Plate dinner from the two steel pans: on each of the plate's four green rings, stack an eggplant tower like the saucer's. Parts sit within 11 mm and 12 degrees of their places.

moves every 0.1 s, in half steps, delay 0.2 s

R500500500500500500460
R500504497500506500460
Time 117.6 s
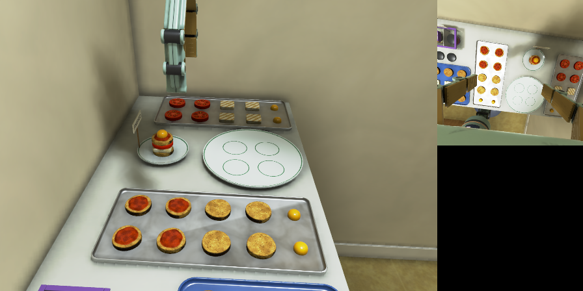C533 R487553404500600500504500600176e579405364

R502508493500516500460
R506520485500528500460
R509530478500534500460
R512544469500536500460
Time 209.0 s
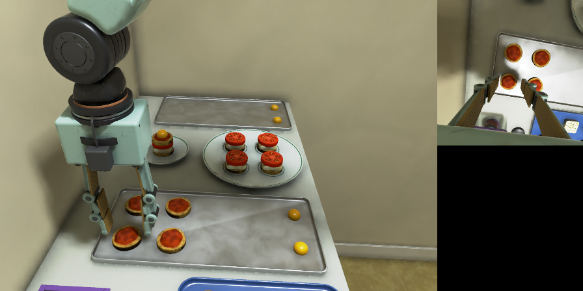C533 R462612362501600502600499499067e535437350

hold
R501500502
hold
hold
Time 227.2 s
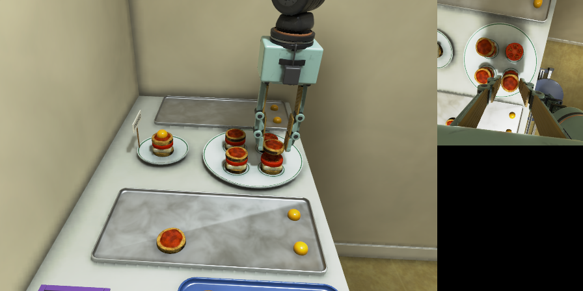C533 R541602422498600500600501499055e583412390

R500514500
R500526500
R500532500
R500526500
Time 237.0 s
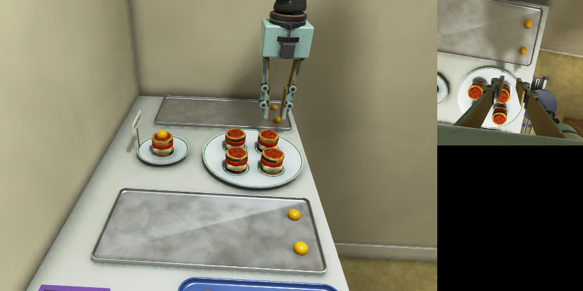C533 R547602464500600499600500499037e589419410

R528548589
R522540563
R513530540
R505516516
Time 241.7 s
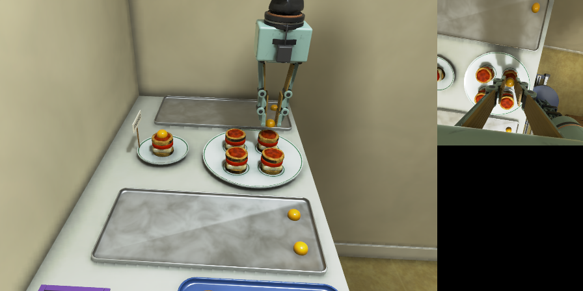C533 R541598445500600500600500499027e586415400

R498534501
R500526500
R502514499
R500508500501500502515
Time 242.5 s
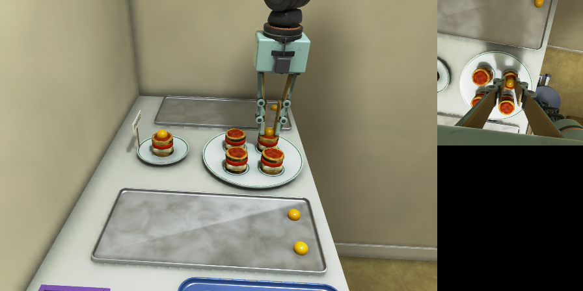C533 R541605446500600500600500499032e583418403

hold
R500486500
R500472503500500500494
R505458524
R511460549
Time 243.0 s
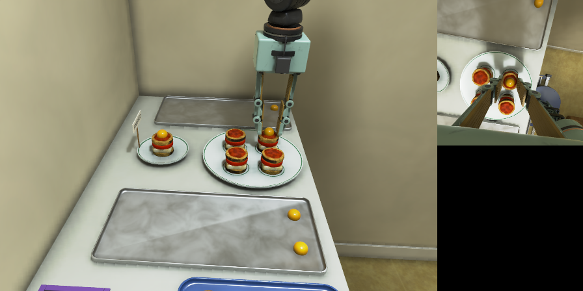C533 R541605446500600500600500499043e583418403

R518478581
R522500603
R524520616
R526528615
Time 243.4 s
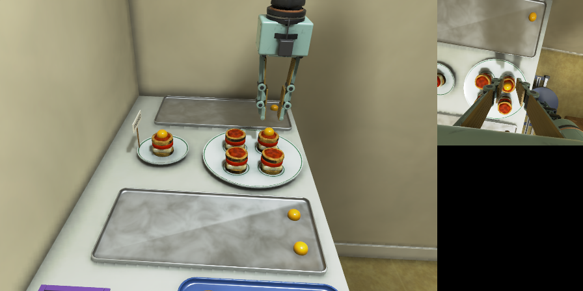C533 R543596454499600500600501499037e589415404

R525532614
R525536614
R525538614
R524538612
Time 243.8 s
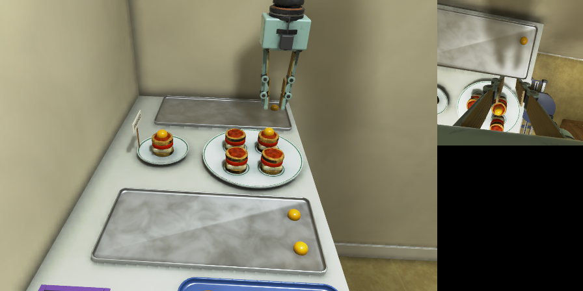C533 R548601478500600498600500499037e591424420

R522538603
R521534592
R515530566
R507524540
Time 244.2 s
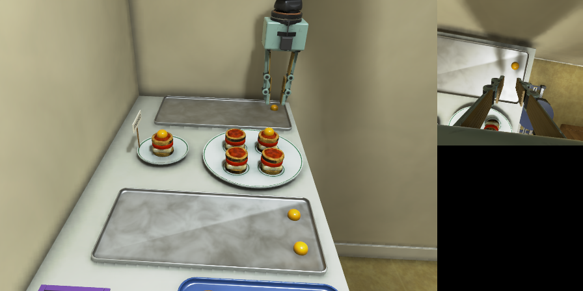C533 R552608498500600498600500499037e593435435

R503514518
hold
hold
hold
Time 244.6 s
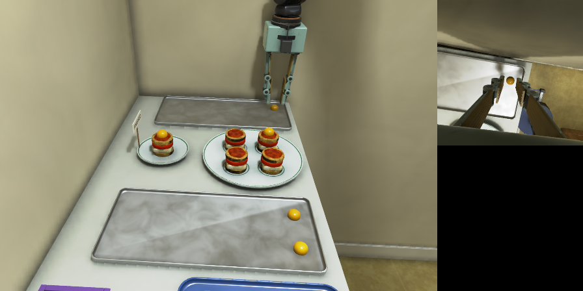C533 R555613510500600499600500499037e594441441

R498512497
R499524496
R499528496
R500520497
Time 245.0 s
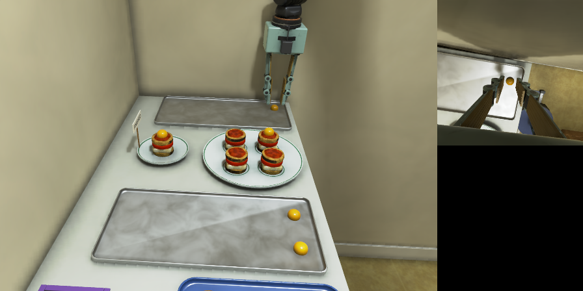C533 R555614510500600500600500499037e594441441

R500508500
hold
hold
R500500500500500500493
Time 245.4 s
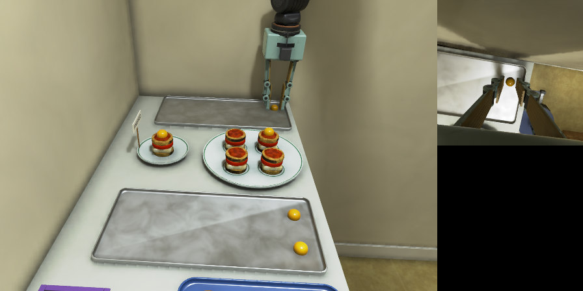C533 R555618509500600500600500499037e592443442

hold
hold
hold
hold
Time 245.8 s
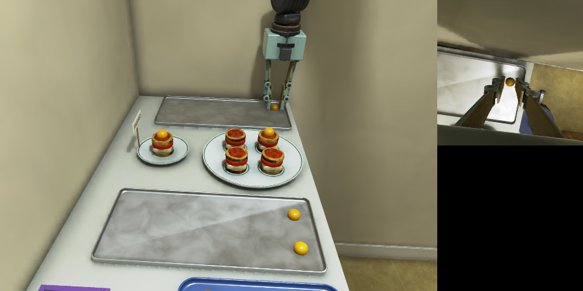C533 R555618509500600500600500499030e592443443

hold
hold
hold
R500500500500500500497
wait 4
R500488500
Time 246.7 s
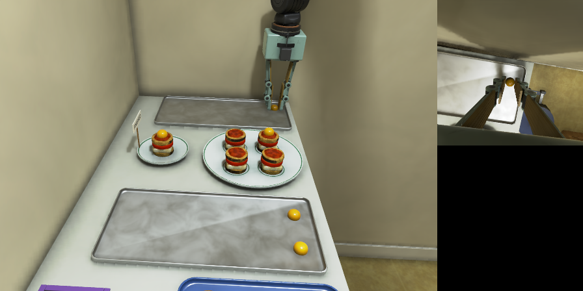C533 R555618509500600500600500499027e592443443

R499474498
R494452492
R487440480
R471446447
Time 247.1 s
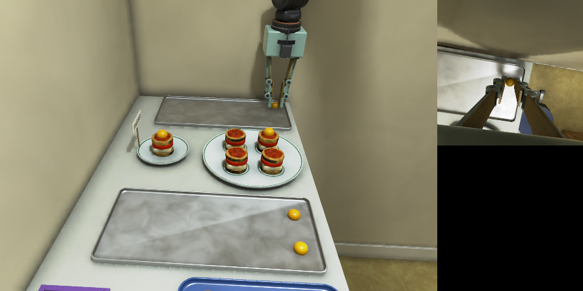C533 R555615509500600500600500499027e593442441

R454462417
R440476400
R441478397
R441476397
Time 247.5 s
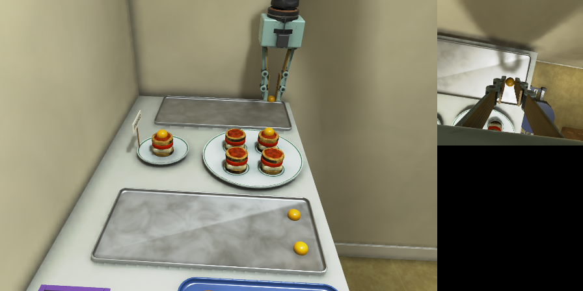C533 R549606500499600501600501499027e592433432

R441478397
R441478397
R442480399
R441484397
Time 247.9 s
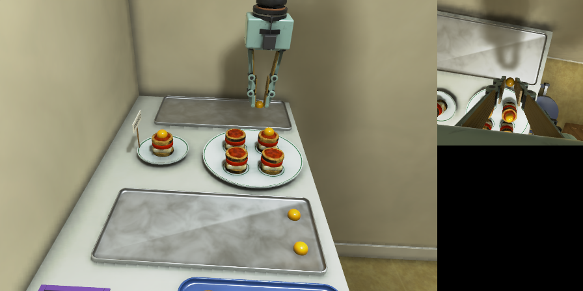C533 R536600476500600502600500499027e585426418

R442492399
R448500409
R455502423
R469504445
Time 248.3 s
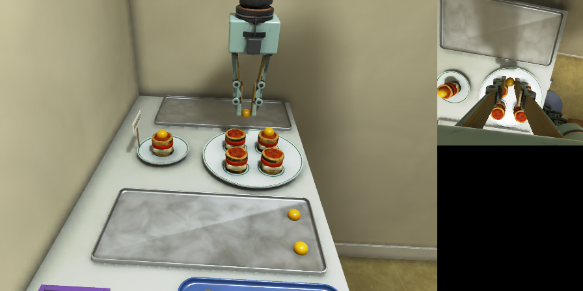C533 R524597455500600502600500499027e579421405

R481506467
R492506486
hold
hold
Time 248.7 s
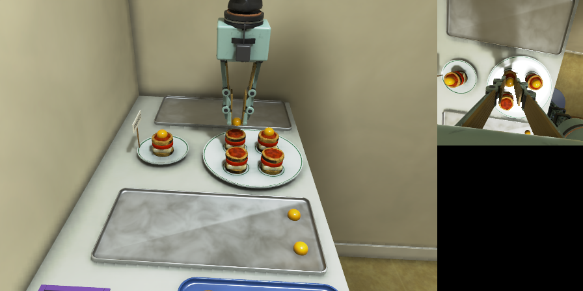C533 R518598445500600501600500499027e574421398

hold
R500514500
R500526500
R500532500
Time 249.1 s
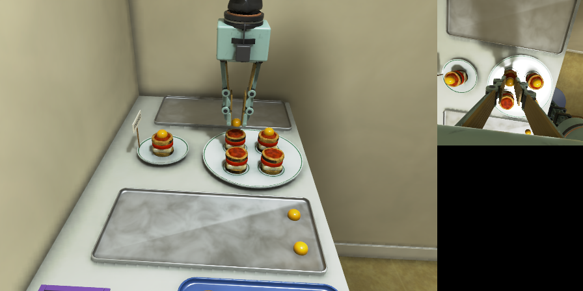C533 R518598445500600500600500499027e574421399

R500524500
R500516500
R500510500500500500515
hold
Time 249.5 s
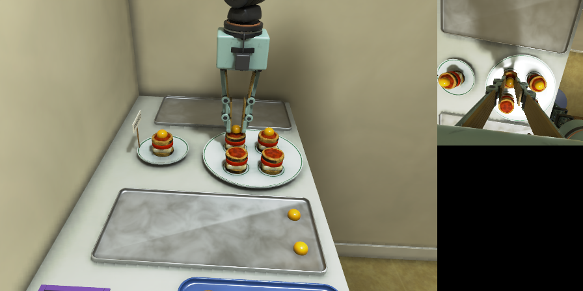C533 R518604445500600500600500499027e571424401

hold
hold
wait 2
R500482500
R501466494500500500497
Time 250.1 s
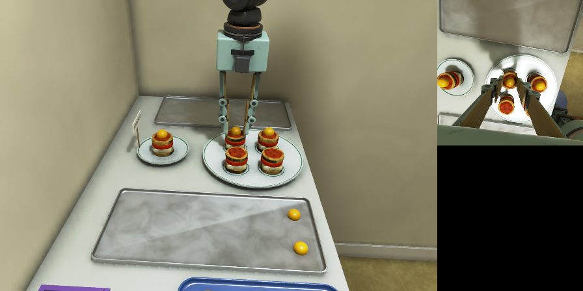C533 R518605445500600500600500499042e571424401

R513456468
R528466437
R543482411
R550500396
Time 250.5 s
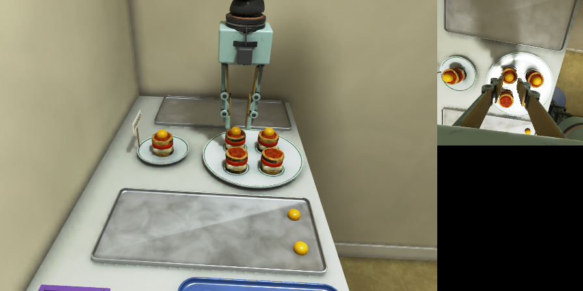C533 R519598441500600500600500499039e574420398

R550514390
R550516390
R552516392
R550518393
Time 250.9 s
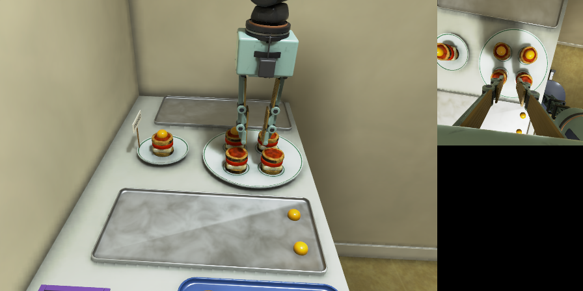C533 R529599420499600502600501499039e578413386

R550528396
R548538397
R546546401
R544546408
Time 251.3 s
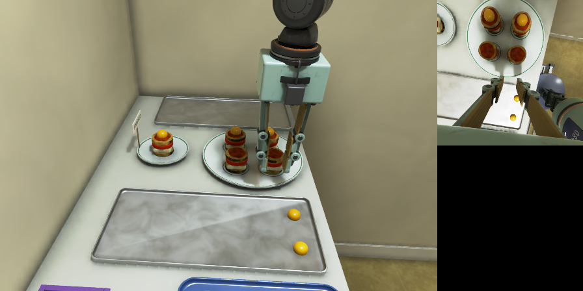C533 R539603398499600502600501499039e578409376

R531540432
R522532456
R511518482
hold
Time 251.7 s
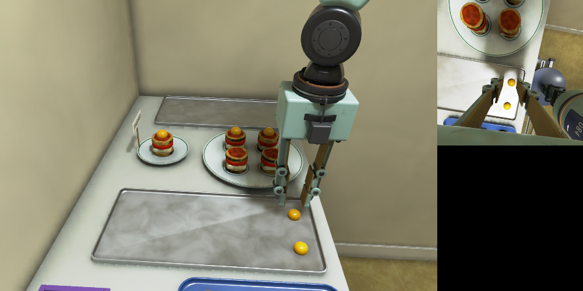C533 R547612382499600502600501499039e571411370

hold
hold
hold
hold
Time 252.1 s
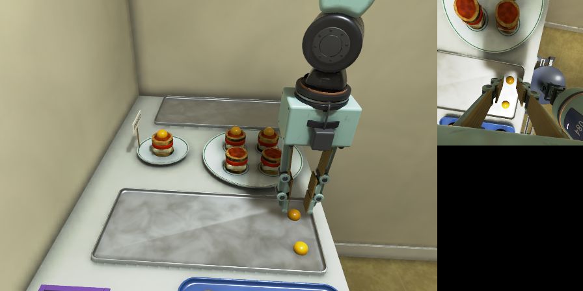C533 R548613380500600500600500499039e569413370

R498514501
R498524501
R498528501
R500518500
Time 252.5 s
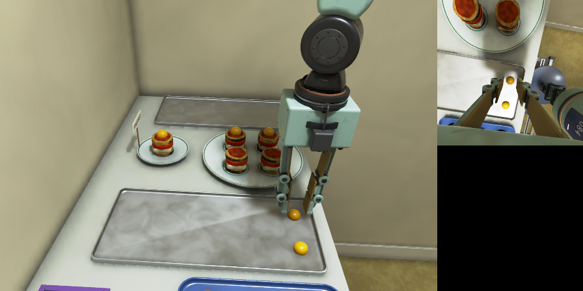C533 R547615380500600500600500499039e568413371

R500510500
hold
hold
R500500500500500500491
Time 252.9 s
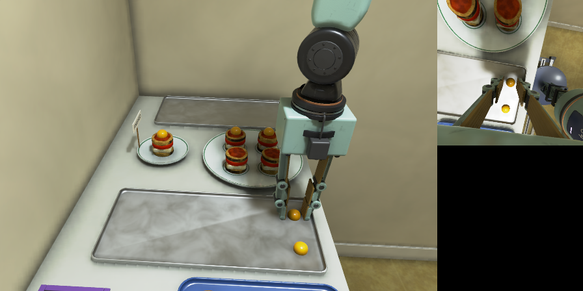C533 R547618380500600500600500499039e564417373

R500500500
hold
hold
hold
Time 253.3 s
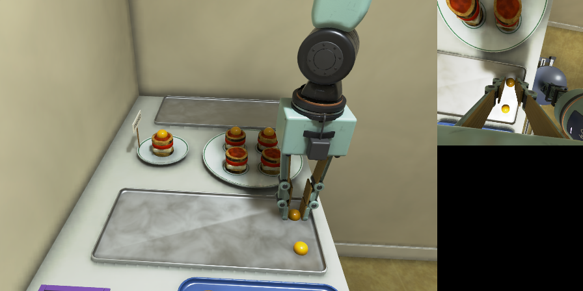C533 R547618380500600500600500499030e564417373

hold
hold
R500500500500500500497
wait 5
R500486500
R500468503
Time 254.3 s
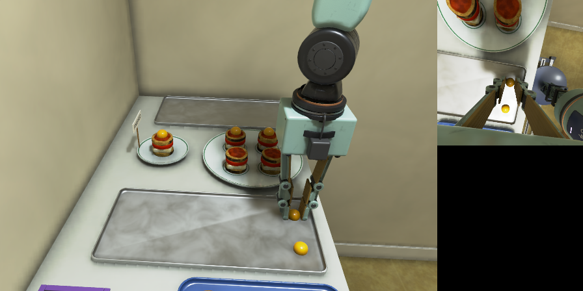C533 R547618380500600500600500499027e564417373

R498444517
R491432539
R488438571
R484456596
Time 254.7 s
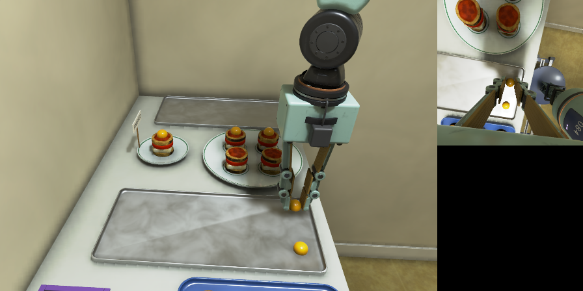C533 R547610383500600500600500499027e570412371

R480472614
R480476617
R482480613
R484488602
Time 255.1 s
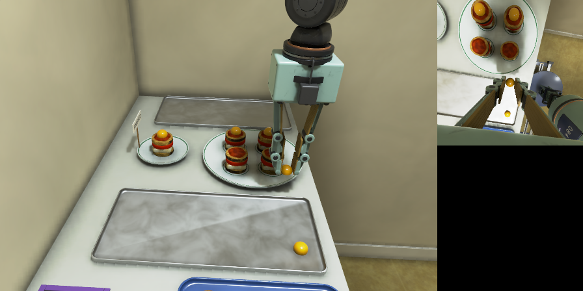C533 R544601402500600499600500499027e581408377

R489492578
R493496550
R496498525
hold
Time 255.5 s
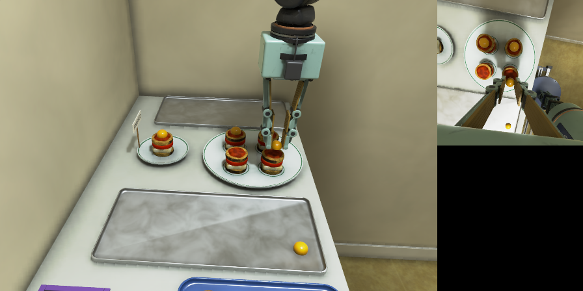C533 R541598420500600498600500499027e584410387

hold
hold
R502514499
R502526499
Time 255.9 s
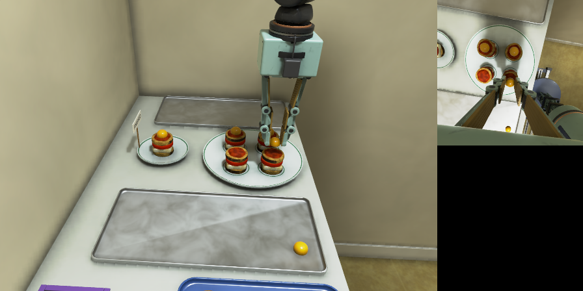C533 R541598422500600500600500499027e584410388

R499532498
R499526498
R500516500
R501508502501500502515
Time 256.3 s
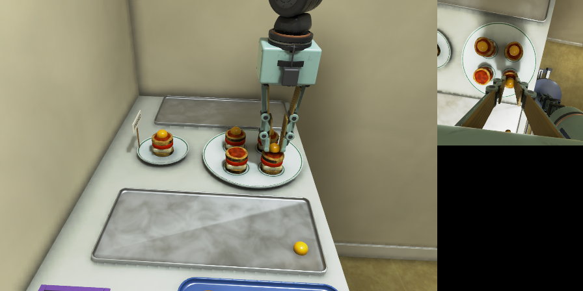C533 R541603422500600500600500499027e582412390

hold
R500500500500500500500
hold
hold
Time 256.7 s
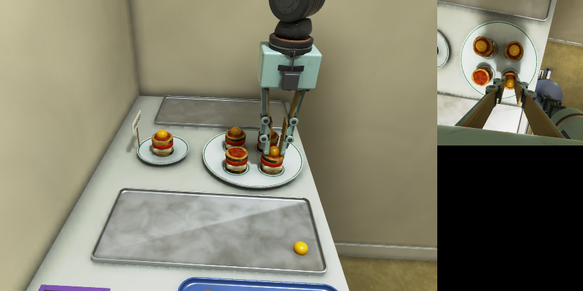C533 R541605422500600500600500499031e580413391

hold
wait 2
R500488500
R499474496500500500497
R502458476500502500500
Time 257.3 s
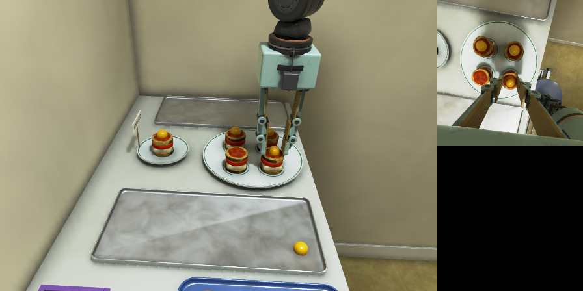C533 R541605422500600500600500499042e580413391

R504456452
R507474420500502500500
R510498396500504500500
R511518384499504498500
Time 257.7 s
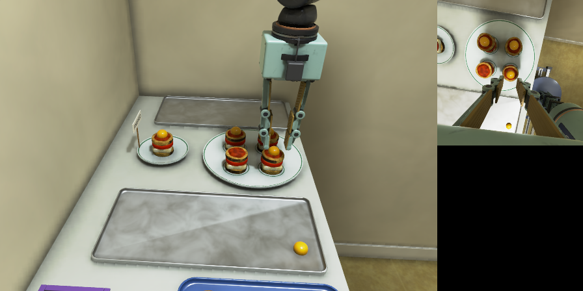C533 R541597416500600501600500498039e585408384

R513526383499504498500
R511532384497504500500
R511536384
R512538386496502501500
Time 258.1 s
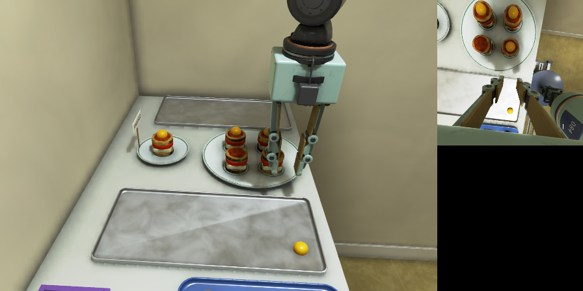C533 R543600393500600502600500495039e582406372

R511538387496504501500
R510536396494504499500
R510534410494504499500
R509530438
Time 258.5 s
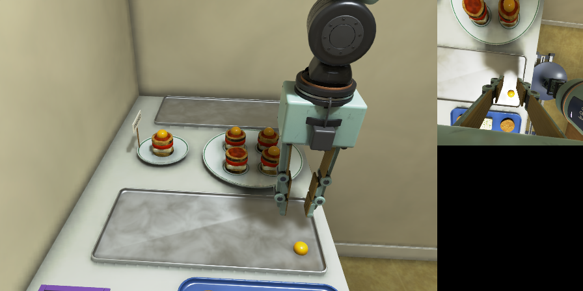C533 R545608369500600502600500493039e573408360

R505522464497506500500
R502512486
hold
hold
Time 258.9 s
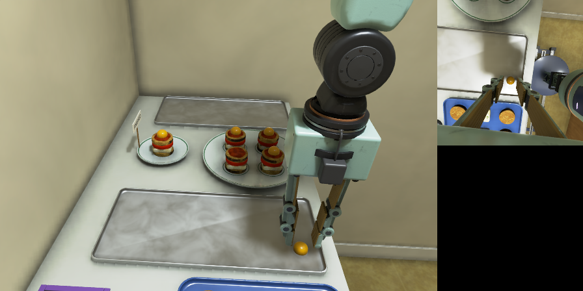C533 R546613358500600501600500490039e565411353

hold
R503514500500492500500
R505524504500484500500
R502528503500486500500
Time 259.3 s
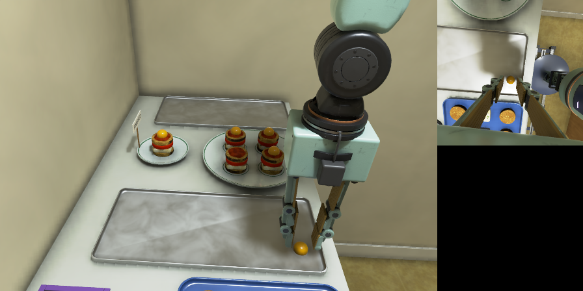C533 R546613357500600500600500491039e564412353

R501520502
R500510500500498500500
hold
hold
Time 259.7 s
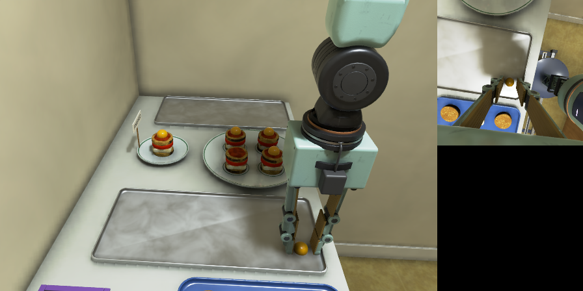C533 R547618358500600500600500498039e559416355

R500500500500500500490
hold
hold
hold
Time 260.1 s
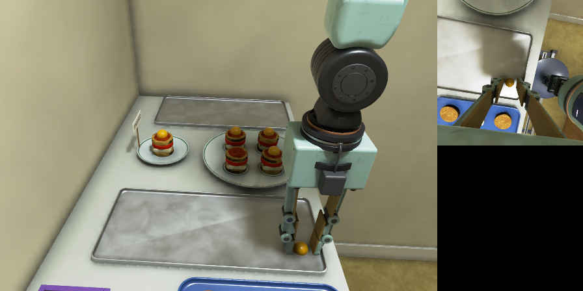C533 R547618358500600500600500499039e559416355

hold
hold
hold
hold
R500500500500500500497
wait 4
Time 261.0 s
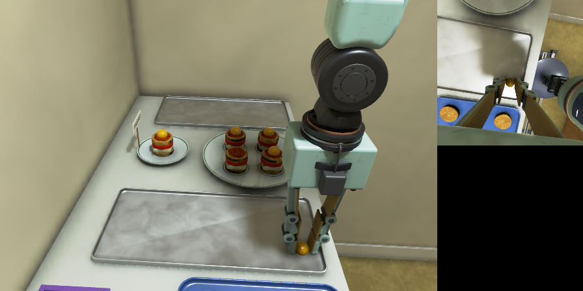C533 R547618358500600500600500499029e559416355

hold
R500484500
R498466504
R490444523
R477438547
